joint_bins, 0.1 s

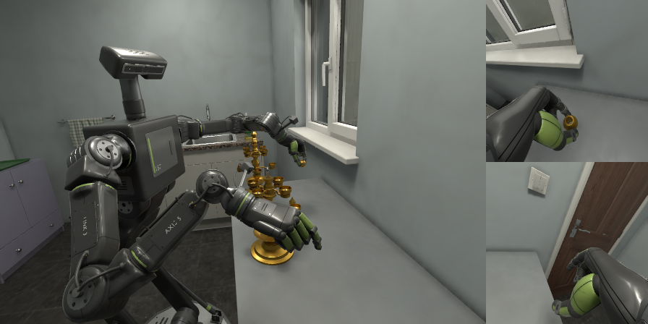R joints 29 40 -20 120 16 -79 59, 553 -261 252, 43 16 -89, 86 -38 35, 41, tips 15 8 124, 15 85 125, 6 43 74, -10 40 66, -22 39 60. L joints 84 51 -80 107 46 -94 116, 565 272 273, 30 -18 -94, -53 -85 -1, 13, tips 15 -25 124, 15 -62 126, 6 -45 63, -10 -42 56, -22 -42 51. Torso joints 459. Base. Camera 555 -708 572, -23 93 -28, 97 22 -8

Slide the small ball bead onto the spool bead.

127 128 128 128 128 129 129 109 128 128 128 128 128 128 128 128 128 128 128 128 128 128 128 130 125 130 136 132 127 125 0 128 128 128 128 128 128 128 128 128 128 128 128 128 128 128 129 128 128 128
